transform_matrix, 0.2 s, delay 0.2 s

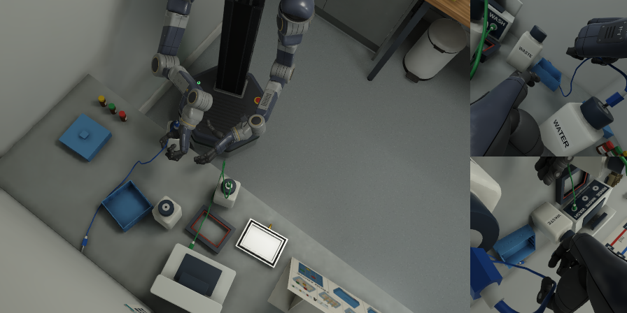R 646 -105 205, 56 -76 -33, 58 65 -49, 7, tips 18 31 106, 18 64 108, 6 44 74, -10 40 66, -21 39 59. L 521 -5 105, 2 -98 -21, -100 -2 0, 96, tips 15 36 107, 21 -129 107, 4 -131 108, -13 -131 104, -30 -123 86. Base. Camera 1124 158 1652, -35 0 -94, -27 96 10
right matrix: -0.587 0.583 0.561 0.646 -0.079 0.648 -0.757 -0.105 -0.805 -0.489 -0.335 0.205; gripper: 0.007; thumb: 0.018 0.031 0.106; index: 0.018 0.064 0.108; middle: 0.006 0.044 0.074; ring: -0.010 0.040 0.066; little: -0.021 0.039 0.059
left matrix: 0.004 -1.000 0.019 0.521 -0.212 -0.020 -0.977 -0.005 0.977 0.000 -0.212 0.105; gripper: 0.096; thumb: 0.015 0.036 0.107; index: 0.021 -0.129 0.107; middle: 0.004 -0.131 0.108; ring: -0.013 -0.131 0.104; little: -0.030 -0.123 0.086
base: 0.000 0.000 0.000

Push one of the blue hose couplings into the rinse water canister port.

right matrix: -0.588 0.583 0.561 0.647 -0.080 0.648 -0.758 -0.105 -0.805 -0.490 -0.334 0.205; thumb: 0.018 0.032 0.106; index: 0.017 0.063 0.108
left matrix: 0.004 -1.000 0.020 0.519 -0.213 -0.020 -0.977 -0.031 0.977 0.000 -0.213 0.099; index: 0.021 -0.130 0.107; middle: 0.004 -0.130 0.108; little: -0.030 -0.125 0.084
